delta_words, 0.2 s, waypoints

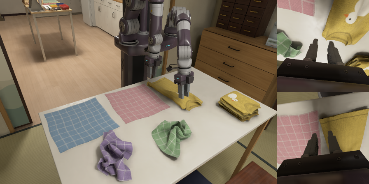R 104 549 1015, -1 100 1, 80 0 60, 29. L 260 550 808, 12 98 -17, 80 0 60, 30. Base. Camera 1420, 2 56 83, 100 -4 0

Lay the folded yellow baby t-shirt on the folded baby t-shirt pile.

R right 3 up 7 near 13 tipnear 1 ccw 11 tipright 1 open 8 L right 17 up 8 away 34 cw 12 open 8 B500500500
